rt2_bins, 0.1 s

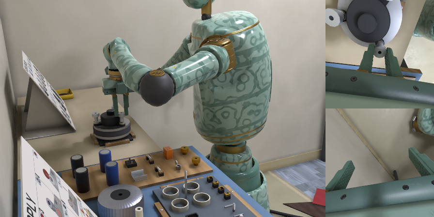R 35 -523 752, -2 -1 -100, 0 100 -1, 110. L 427 233 929, 0 0 -100, -96 -30 0, 23. Base. Camera 267 1376 1328, 1 -95 -32, -100 0 -3

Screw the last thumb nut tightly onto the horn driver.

0 128 128 128 128 128 128 0 128 128 128 128 126 126 255 128 128 128
